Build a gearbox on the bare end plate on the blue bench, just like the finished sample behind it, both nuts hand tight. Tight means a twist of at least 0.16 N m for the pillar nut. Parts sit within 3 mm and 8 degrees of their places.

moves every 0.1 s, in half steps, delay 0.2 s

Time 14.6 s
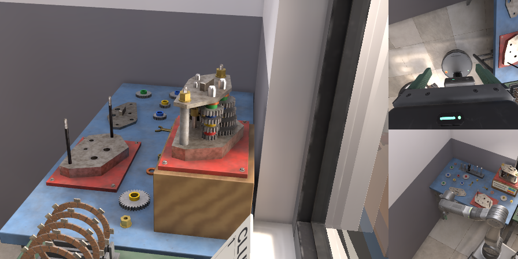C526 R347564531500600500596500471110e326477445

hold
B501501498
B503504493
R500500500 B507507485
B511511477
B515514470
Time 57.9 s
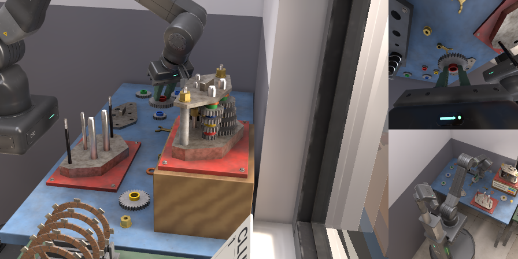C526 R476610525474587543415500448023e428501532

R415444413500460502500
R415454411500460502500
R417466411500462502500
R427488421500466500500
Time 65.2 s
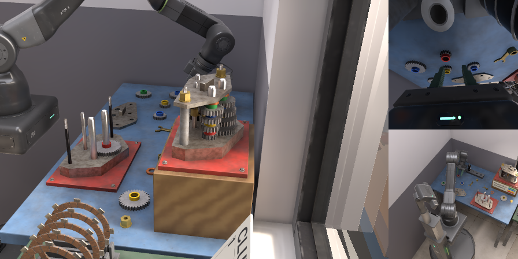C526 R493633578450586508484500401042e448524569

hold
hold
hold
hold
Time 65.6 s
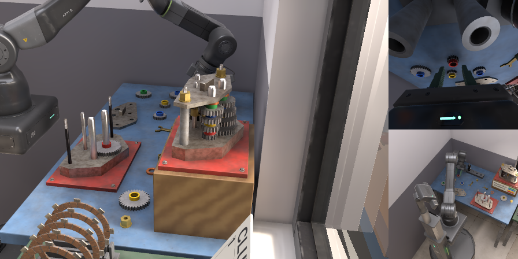C526 R495635581451587507485499401042e450528572

hold
hold
R500496496
hold
R498498496
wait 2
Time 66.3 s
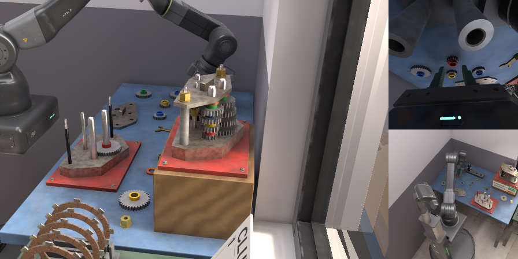C526 R495635580451587507485500401042e450528571

R496506500500498500500
R494512500
R496514500
R498512500
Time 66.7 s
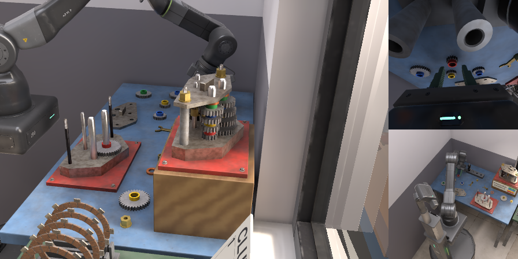C526 R495636580451587507485500401042e450528571

R498508500
R498504498
hold
R498500498500500500460
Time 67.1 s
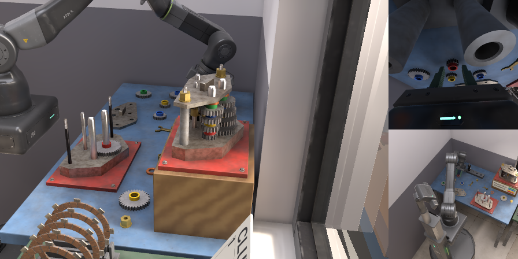C526 R494639580451587507485500401042e451530572

R498498500500500500460
R498498500500500500460
hold
R498498498502500500468
hold
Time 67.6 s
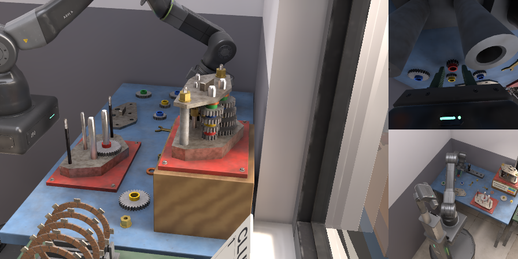C526 R494639580451587507485499401032e451530572

hold
hold
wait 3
R496484496
R491468487
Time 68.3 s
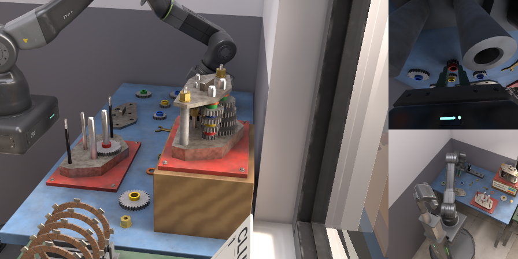C526 R494639580450587507485500401023e451530572

R478448463500504498500
R462438434500508500500
R451434413500508500500
R446438403500508500500
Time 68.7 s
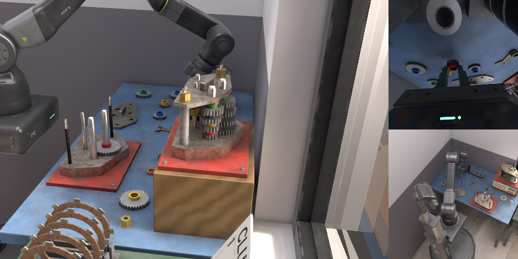C526 R492631575451587508483500401023e448524569

R442442396498510502500
R440446394498510502500
R438450394500508502500
R438452392500508500500
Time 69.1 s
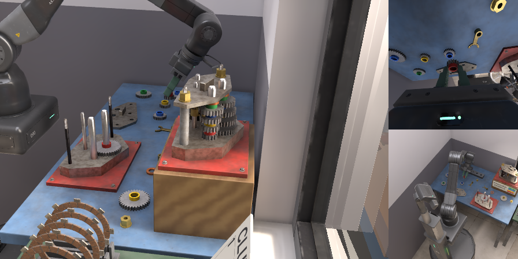C526 R480619554452587512476500403023e438510557

R438456392500510500500
R438458392500510502500
R439460390500510502500
R439462390498510502500
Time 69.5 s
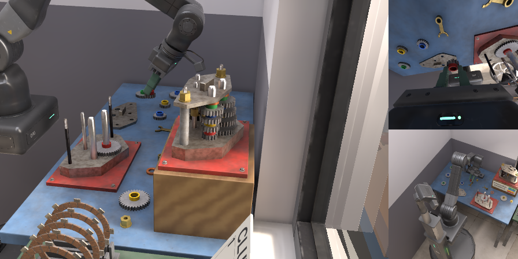C526 R467609532453587516469501405023e428500544

R437464390498510500500
R439466390500510500500
R437470388500508502500
R439478390498508502500
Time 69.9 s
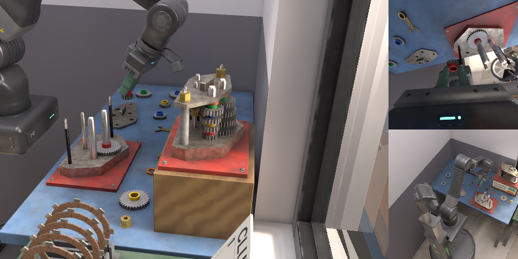C526 R454601508454587519462501408023e418494533

R442488398498508500500
R449498411500508500500
R465512442500506502500
R484520473
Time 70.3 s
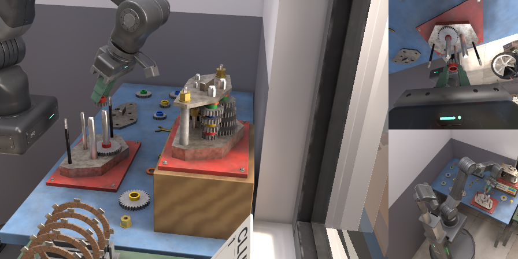C526 R442598486456587522456501410023e411492522

R494514494
hold
R498500502
hold
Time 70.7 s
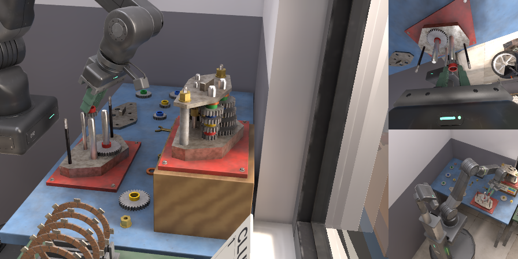C526 R439601480455586523454500411023e411494517

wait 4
R498498504
R498498506
hold
hold
hold
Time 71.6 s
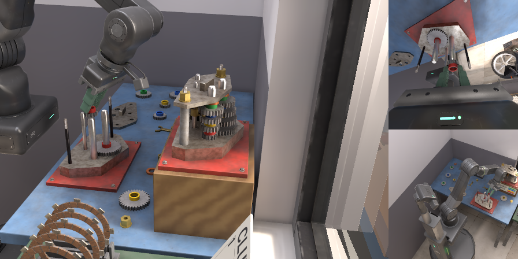C526 R439601480455586523454500411023e411494517

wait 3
R498504500
R498512500500498500500
R498520502500494500500
R498528502498492498500
R498546502498490498500
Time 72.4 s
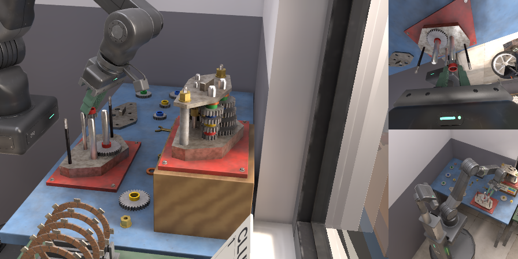C526 R438602480455586523455500411023e412494516

R498564502500486500500
R498576500500484500500
R498580500500482500500
R498572502500484500500
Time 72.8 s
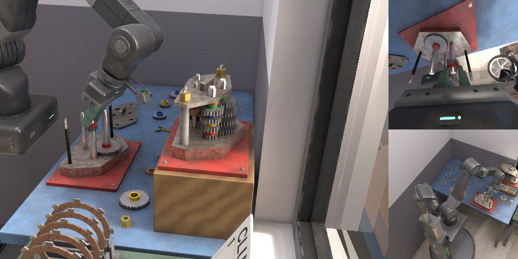C526 R438612480453586519462500408023e417498515

R498556502498486498500
R498534502498492498500
R498516502
R498512500498498500500
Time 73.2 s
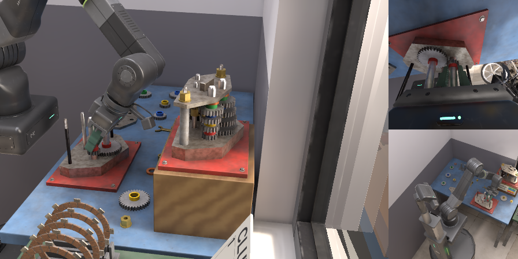C526 R438627480451586514473500404023e425505512

hold
hold
R498506502
R498502504
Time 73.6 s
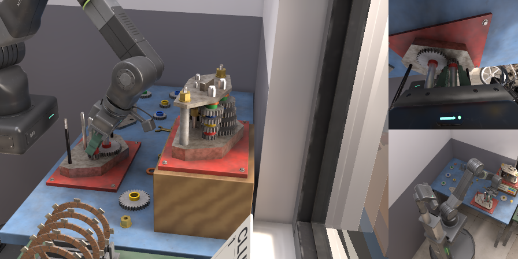C526 R438628480452587514475502403023e426505512

R496502504
hold
R496502500
hold
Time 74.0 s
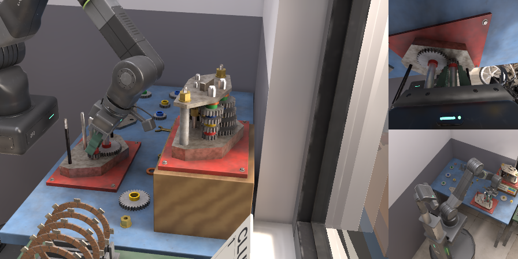C526 R438628480452587514475501403023e426505512

R496502500
R498502500
hold
R500502500
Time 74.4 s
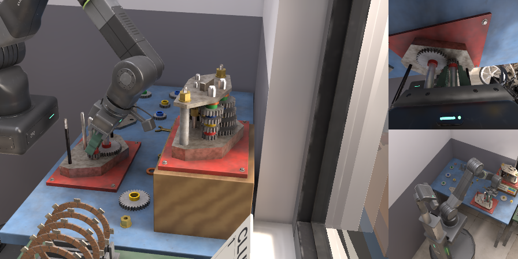C526 R438628480452587514475501403023e426505512

R500502502
hold
R498502504
hold
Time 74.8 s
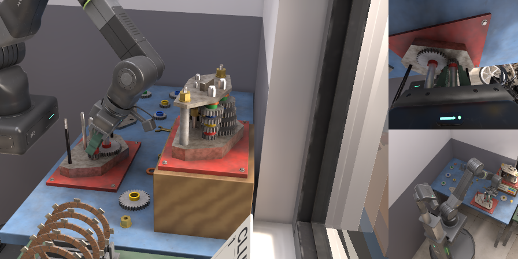C526 R439628480452587513475501403023e426505512

hold
R496498500
hold
hold
